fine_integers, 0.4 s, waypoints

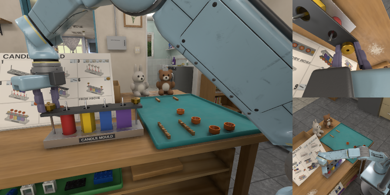R 416 486 112, -1 0 -100, -80 60 1, 29. Base. Camera -26 321 232, 94 -23 -25, -24 -97 -1
41628,48609,11176,13950,-28039,-133,2909,0,0,0

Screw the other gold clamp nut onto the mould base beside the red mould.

42313,49869,11096,24494,-19679,-29,4417,0,-19,-3
